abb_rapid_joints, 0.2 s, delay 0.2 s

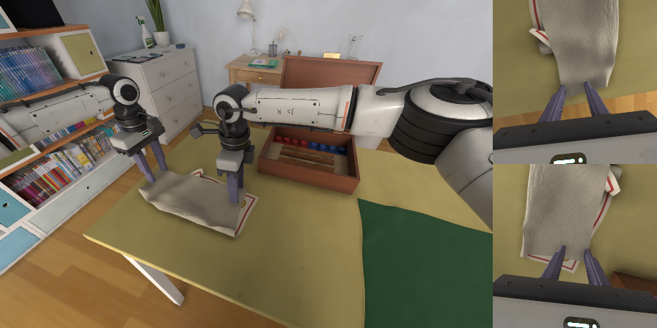R joints 98 3 -102 70 -78 82 -12, 496 27 21, -1 1 -100, 97 -22 -2, 44. L joints 89 39 -88 69 89 -91 -82, 572 281 21, 0 0 -100, -93 38 0, 44. Torso joints 216. Base. Head 0 42. Camera 154 0 432, 74 0 -67, 0 -100 0
T_ROB_R: MoveAbsJ [97.8,2.8,-102.1,70.0,-77.7,81.8,-11.8], vmax, fine, tool0;
T_ROB_R: g_MoveTo 43.6;
T_ROB_L: MoveAbsJ [88.5,38.5,-87.6,69.2,88.7,-90.9,-81.6], vmax, fine, tool0;
T_ROB_L: g_MoveTo 44.4;
Set_torso [216.2];
Set_base [0.0,0.0,0.0];
Set_head [0.0,41.9];

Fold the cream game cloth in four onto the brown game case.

T_ROB_R: MoveAbsJ [97.4,2.7,-102.3,69.8,-77.9,81.4,-11.8], vmax, fine, tool0;
T_ROB_L: MoveAbsJ [88.3,38.3,-87.8,69.3,88.2,-90.8,-81.3], vmax, fine, tool0;
Set_base [0.0,-0.1,0.0];
